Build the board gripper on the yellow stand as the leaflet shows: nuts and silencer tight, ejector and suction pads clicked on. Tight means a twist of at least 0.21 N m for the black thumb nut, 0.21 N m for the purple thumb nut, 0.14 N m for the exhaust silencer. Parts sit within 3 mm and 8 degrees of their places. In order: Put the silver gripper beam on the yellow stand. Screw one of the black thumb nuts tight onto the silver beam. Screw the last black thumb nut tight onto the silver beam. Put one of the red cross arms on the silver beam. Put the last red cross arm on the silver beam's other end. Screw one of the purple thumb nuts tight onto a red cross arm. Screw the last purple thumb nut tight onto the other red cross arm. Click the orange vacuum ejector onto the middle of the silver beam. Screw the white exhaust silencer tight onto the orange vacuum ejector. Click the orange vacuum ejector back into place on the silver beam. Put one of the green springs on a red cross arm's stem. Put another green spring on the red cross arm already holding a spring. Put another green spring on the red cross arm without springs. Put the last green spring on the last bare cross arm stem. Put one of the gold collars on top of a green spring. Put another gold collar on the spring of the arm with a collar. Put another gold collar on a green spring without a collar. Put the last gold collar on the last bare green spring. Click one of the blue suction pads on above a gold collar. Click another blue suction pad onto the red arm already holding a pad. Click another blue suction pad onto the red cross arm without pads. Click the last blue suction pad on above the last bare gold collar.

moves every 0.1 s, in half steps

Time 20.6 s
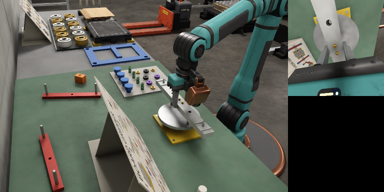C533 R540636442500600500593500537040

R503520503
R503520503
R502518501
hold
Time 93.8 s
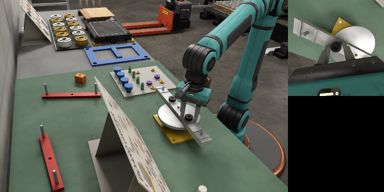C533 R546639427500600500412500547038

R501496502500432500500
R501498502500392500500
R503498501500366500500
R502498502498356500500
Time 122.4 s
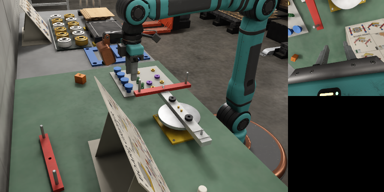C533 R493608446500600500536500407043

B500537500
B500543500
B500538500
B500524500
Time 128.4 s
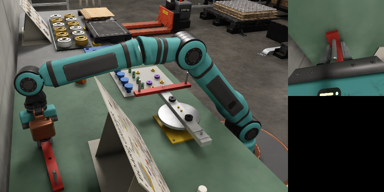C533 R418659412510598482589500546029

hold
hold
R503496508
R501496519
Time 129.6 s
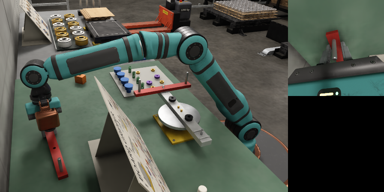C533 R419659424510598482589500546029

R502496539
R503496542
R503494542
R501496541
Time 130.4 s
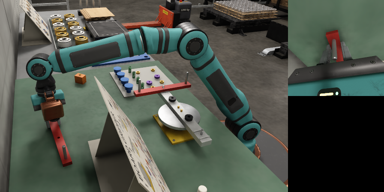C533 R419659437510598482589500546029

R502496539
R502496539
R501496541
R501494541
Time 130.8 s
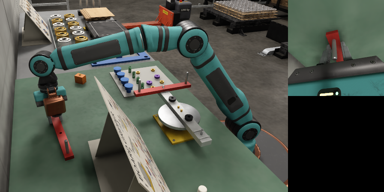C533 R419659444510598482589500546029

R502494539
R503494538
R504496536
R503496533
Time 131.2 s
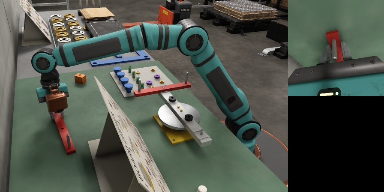C533 R419659449510598482589500546029

R502496522
R503496511500500500515
hold
hold
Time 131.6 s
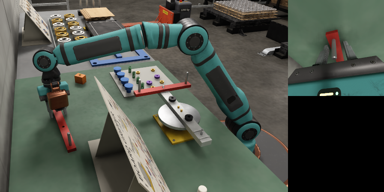C533 R419659452510598482589500546044

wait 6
R501498498
hold
hold
R502484501
R500468504
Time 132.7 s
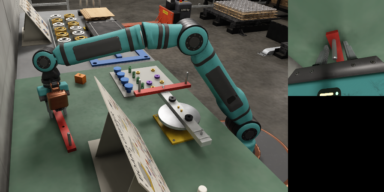C533 R419659452510598482589500546044

R497440510
R497418510
R506410492504500505500
R520422465511500508500
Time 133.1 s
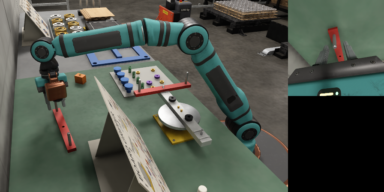C533 R418648453509598482589500546044

R538458432520500510500
R549496410523500512500
R553524403523500512500
R549536410521500511500
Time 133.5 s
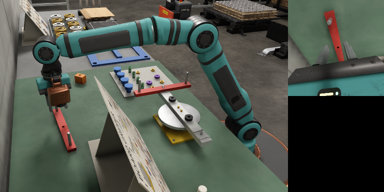C533 R425645441503600493589500546044

R535536437
R520534465509500505500
R509526487
hold
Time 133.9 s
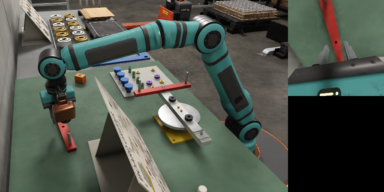C533 R429651433500600500589500546044

hold
hold
hold
R502504501
R500512500
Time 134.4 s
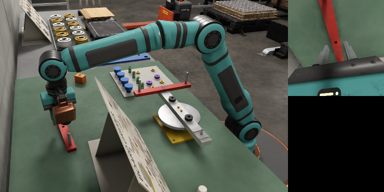C533 R429652433500600500589500546044

R500526500
R500536500
R502536501
R502528501
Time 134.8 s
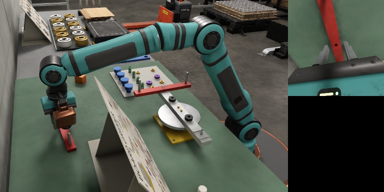C533 R429657433500600500589500546044

hold
hold
hold
R503498499500500500460
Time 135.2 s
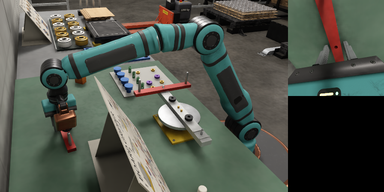C533 R429659433500600500589500546044

R503498499500500500460
R503498499500500500460
hold
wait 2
R502484501
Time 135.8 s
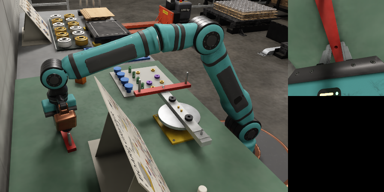C533 R429660433500600500589500546029

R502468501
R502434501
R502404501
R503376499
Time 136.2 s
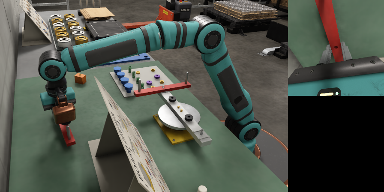C533 R429650433500600500589500546029

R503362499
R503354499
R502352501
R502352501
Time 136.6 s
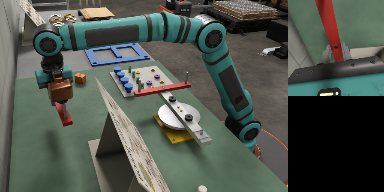C533 R429630433500600500589500546029

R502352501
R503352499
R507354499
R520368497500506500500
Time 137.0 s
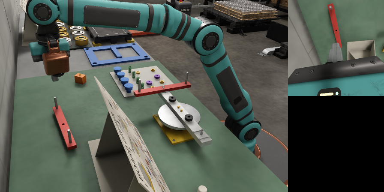C533 R429604433500600500589500546000

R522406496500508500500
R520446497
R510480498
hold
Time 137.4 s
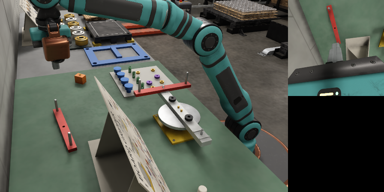C533 R431595432500600500590500543000

hold
R496504503500496500535
R488516506500494500540
R487544505500492500540
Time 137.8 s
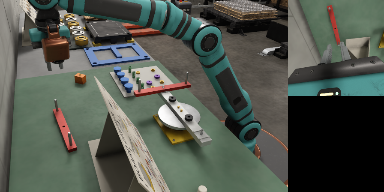C533 R430596433500600500589500545036

R491570504
R496590503
R501600503
R502606501
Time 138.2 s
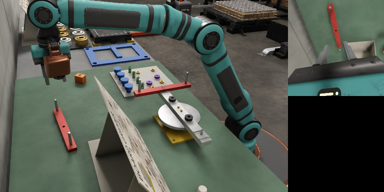C533 R429611433500600500589500546044

R502608501
R502610501
R502610501
R503608499
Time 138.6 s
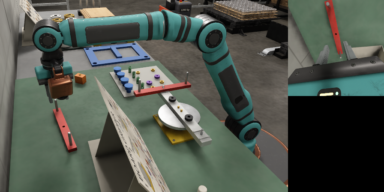C533 R429629433500600500589500546044

R503608499
R503604499
R502598501
R502578501
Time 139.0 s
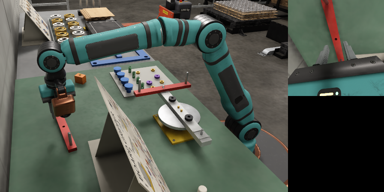C533 R429646433500600500589500546044

R502556501
R504530500
hold
hold
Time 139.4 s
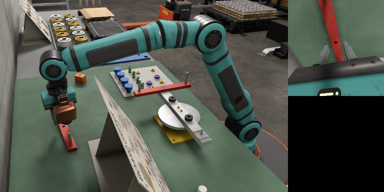C533 R429652433500600500589500546044

hold
R500498500
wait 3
R502498501
R501498503
hold
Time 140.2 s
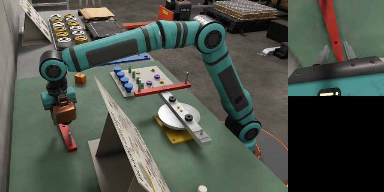C533 R429652433500600500589500546044

hold
hold
R503504499
R501512498
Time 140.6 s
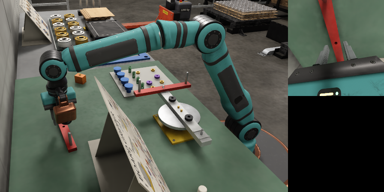C533 R429653433500600500589500546044

R501526498
R500534500
R502534501
R502526501
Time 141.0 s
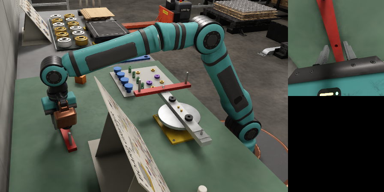C533 R429658433500600500589500546044

R502516501
hold
hold
hold
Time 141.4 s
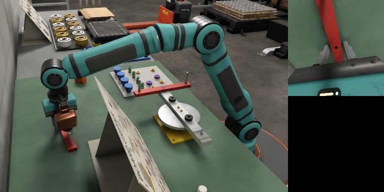C533 R429660433500600500589500546044

R503498499500500500460
R503496499500500500460
R503496499500500500464
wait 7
R503482499
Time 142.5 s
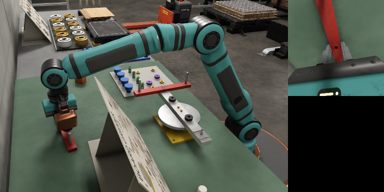C533 R429660433500600500589500546029

R502466501
R502434501
R504404502
R503378499
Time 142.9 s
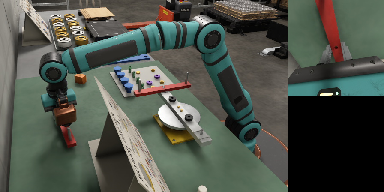C533 R429652433500600500589500546029

R503362499
R503354499
R502352501
R502352501
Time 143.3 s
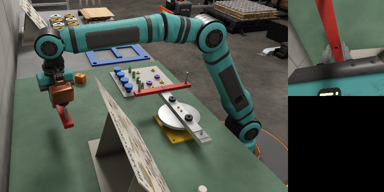C533 R429630433500600500589500546029

R502352501
R504352500
R507354499500502500500
R524360497500508500500
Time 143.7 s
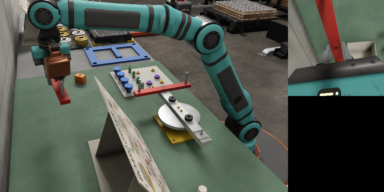C533 R429607433500600500589500546029

R545370492500516500500
R580394485500528500500
R608422479500540500500
R627456474500548500500
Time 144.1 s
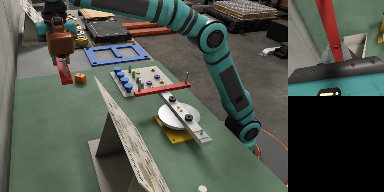C533 R439589431500600500594500534029

R636478471500552500500
R641492472500552500500
R643498470500554500500
R643500472500554500500
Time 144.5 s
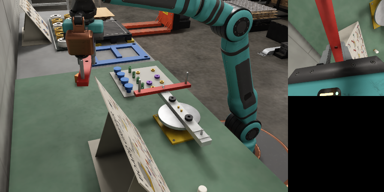C533 R461588427500600500600500505029

R644500471500554500500
R643500472498554500500
R644498473498554500500
R643498472498554500500
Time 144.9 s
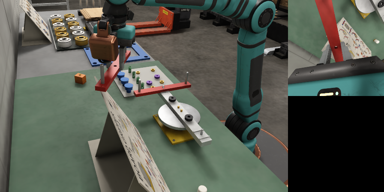C533 R484588422500600500597500474030

R642498473500554500500
R643502472500552500500
R643500473500552500500
R643500474499554498500
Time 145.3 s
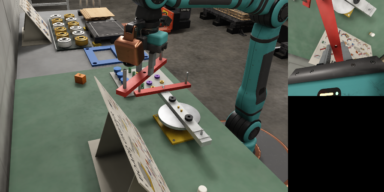C533 R506589417500600500585501447030

R641498473499554498500
R641498473499554498500
R642500472500554500500
R638506474500552500500
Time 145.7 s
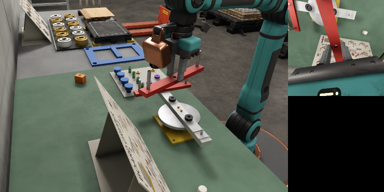C533 R529590412500600500565500424029

R631516475500550500500
R615536478498544499500
R596556482498536499500
R567574489498524499500
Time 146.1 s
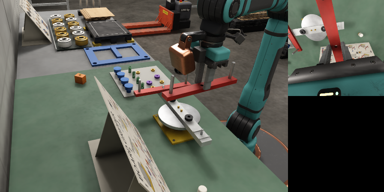C533 R548595408500600500543500410029

R543584494498516499500
R523588497
R512588498500504500500
R506586500
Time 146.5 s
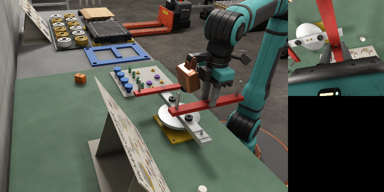C533 R553610407500600500536500407029

R502584501
R501584503
R501582503
R501568503
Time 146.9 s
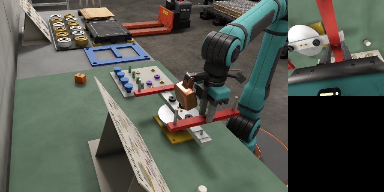C533 R553624407500600500536500407029

R501552503
R501530503
hold
hold
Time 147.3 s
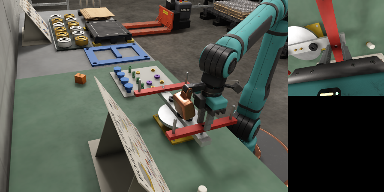C533 R553631407500600500536500407029

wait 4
R501496503
hold
hold
R499500504
R497506503
R497514503
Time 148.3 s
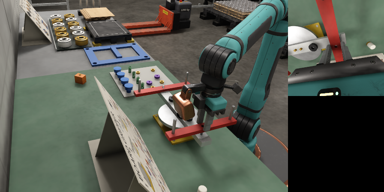C533 R553632407500600500536500407029

R499518502
R499524502
R499528502
R501526503
